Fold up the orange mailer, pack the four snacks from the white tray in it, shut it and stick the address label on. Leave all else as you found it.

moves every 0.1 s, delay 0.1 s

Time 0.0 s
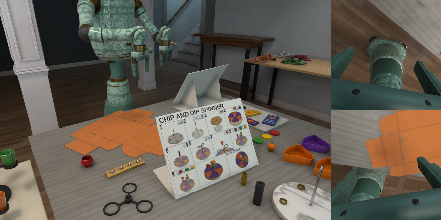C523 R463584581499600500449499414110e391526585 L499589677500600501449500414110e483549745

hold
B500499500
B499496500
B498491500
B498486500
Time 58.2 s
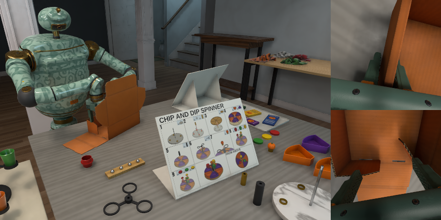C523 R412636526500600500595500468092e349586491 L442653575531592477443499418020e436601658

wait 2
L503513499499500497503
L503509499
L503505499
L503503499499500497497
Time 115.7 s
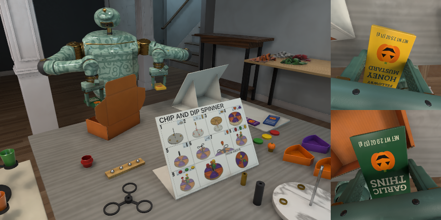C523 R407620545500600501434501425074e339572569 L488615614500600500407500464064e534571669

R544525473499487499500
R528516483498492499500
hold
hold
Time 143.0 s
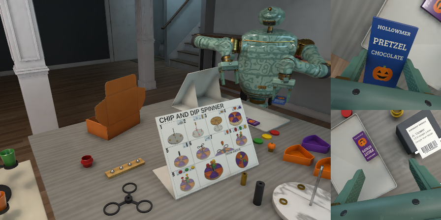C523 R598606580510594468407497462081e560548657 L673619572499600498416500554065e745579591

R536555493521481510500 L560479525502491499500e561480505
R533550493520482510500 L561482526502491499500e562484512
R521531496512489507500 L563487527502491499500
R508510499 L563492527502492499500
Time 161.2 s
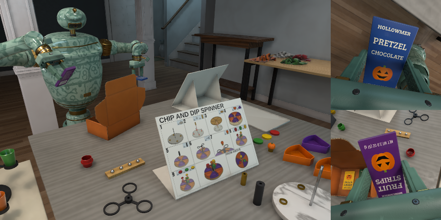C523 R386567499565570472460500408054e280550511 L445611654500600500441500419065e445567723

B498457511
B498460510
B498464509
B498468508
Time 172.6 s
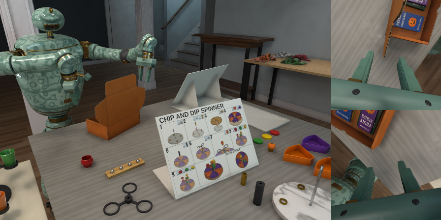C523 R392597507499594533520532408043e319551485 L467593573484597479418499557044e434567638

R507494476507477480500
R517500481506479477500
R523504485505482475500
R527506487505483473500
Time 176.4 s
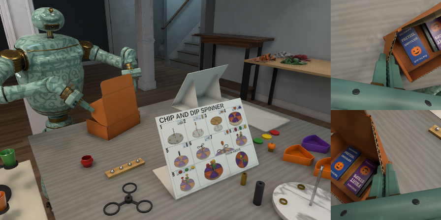C523 R410613515578562498505491400002e302585485 L452609575519593467405509470003e432588658

R499505514501523495500 L488504499495477500500
R500506514502523495500 L488504498494477500500
R501506513502523495500 L489504497494476500500
R502506513502523494500 L489504496493476500500e498505492
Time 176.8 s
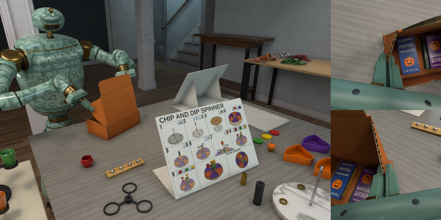C523 R410614520578555471469494405002e312598493 L447611574532589468421506439003e432588658

R503506512502523493500 L490504496493477500500e497506490
R503507511502522492500 L490505497492478499500
R500510511499517489500e512525529 L489509499489483495500
R496514510495512485500e500519519 L487514503487488490500
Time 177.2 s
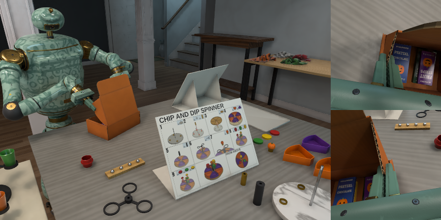C523 R410616525571546447440501420002e321611507 L443612572545584470446499416003e430592656

R492518508491506482500e492513509 L486518507487494486500
R491520507488502482500e489509503 L486521509487498483500
R491522505487500482500e490506502 L488523509487500481500
R492521504487500483500e493506504 L490521508488501482500
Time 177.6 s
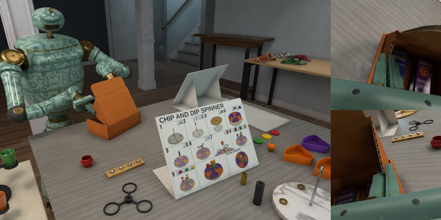C523 R407623529576517437436507424002e317615509 L438619575565563459451493413003e424603665

R494513502492500490500 L493514505493501489500
R497505501497500497500
L498501501
hold
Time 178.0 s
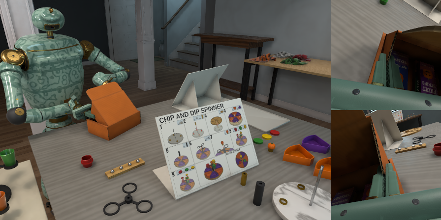C523 R406628529578499437437507422002e316616510 L436624576573550453450492414002e421606669

L499500501500501501520
hold
hold
hold
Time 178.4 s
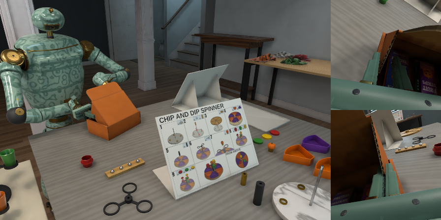C523 R406628530578499437437507422002e316616510 L435624576572550452449492414022e422605670

L496497502
L482486513501501500500e499501504
L469476524503505502500e498499511
L480476525509513505500e509479523
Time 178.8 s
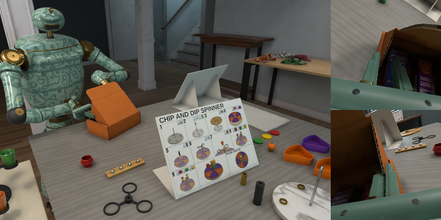C523 R406628530578499437437507422002e316616510 L429619581570552451446493416022e421605672

L498481521514520508500
L509484518516524510500
L510485518516525510503
L511484515516525510500
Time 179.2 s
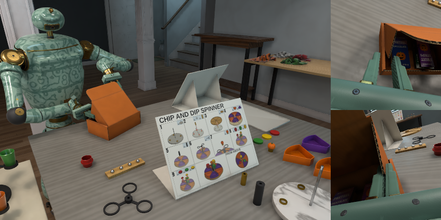C523 R406628530578500437437507422002e316616510 L430612589546570446423501437023e427586687

L510482511516525509504
L509480506516526507500
L508479502517526505504
L506478496518526503500
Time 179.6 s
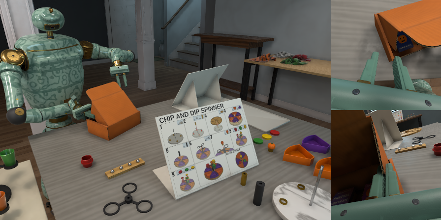C523 R406628530578500437437507422002e316616510 L435605592519586453405504470031e430574688

L505478492518526502505
L505479490518526502500
L504479489518525501507
L501479485518525500500
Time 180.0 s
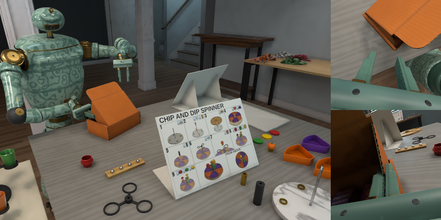C523 R406628530578500437437507422002e316616510 L437596588502596473400504509043e436565672

L497481478517525499516
L488488465514522499500
L479495453510517498515
L473500446506514498500
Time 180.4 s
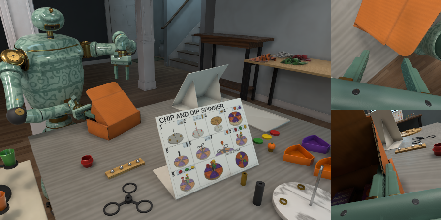C523 R406628530578499437437507422002e316616510 L433591574497600494409500541075e437555647

L471502444503512498516
L470504443502511498500e478502437
L471504447502509498500e474504441
L481503467501505498500
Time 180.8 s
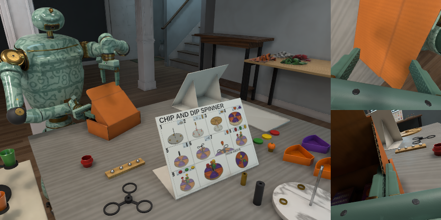C523 R406628530578500437437507422002e316616510 L421592551499600500417499556091e427553621

L492501488
hold
hold
hold
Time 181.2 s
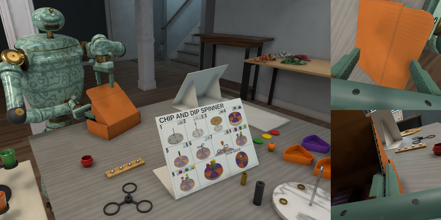C523 R406628530578500437437507422002e316616510 L419592548500600500418500557091e426553618

hold
L500500500
L501501499
hold
hold
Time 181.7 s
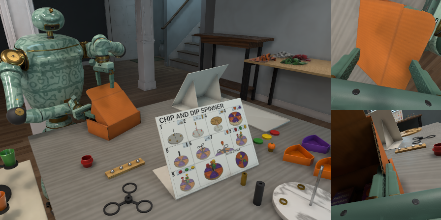C523 R406628530578500437437507422002e316616510 L419593547500600500418500557091e426554618

L499499501
hold
L498505501
L496516502
L495524503
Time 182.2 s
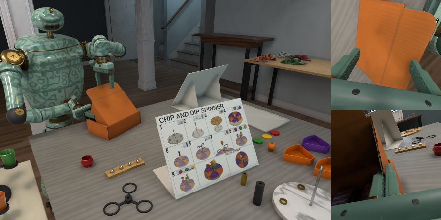C523 R406628530578500437437507422002e316616510 L419595548500600500418500557091e426556618

L494526503
L495527503
L497529502
L500530500500500499483
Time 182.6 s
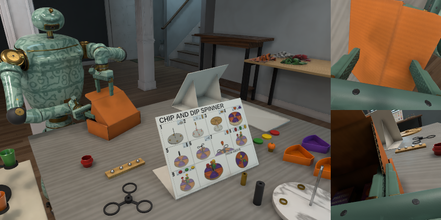C523 R406628530578499437437507422002e316616510 L416606549499600500418499557092e427563619

L503529498
L506525496499500499473
L509518495
L508510495
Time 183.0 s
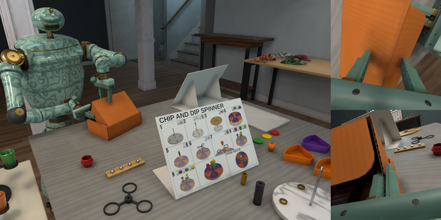C523 R406628529577500436436506423002e316617510 L418615548499600500418499557053e426570619

L505506497
hold
hold
R499499501500500500500
hold
